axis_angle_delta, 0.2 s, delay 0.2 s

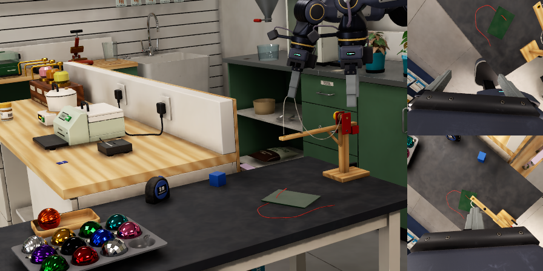R 603 62 276, 23 11 -97, 0 -99 -11, 0. L 429 272 303, 0 0 -100, 0 -100 0, 110. Camera 342 1729 575, 29 -93 -23, -96 -28 -7

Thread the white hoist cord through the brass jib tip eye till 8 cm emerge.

right position: 0.1 -0.1 -0.9; gripper: 0.0
left position: 0.0 0.0 0.0; rotation: 0.68 -0.73 -0.03 0.1
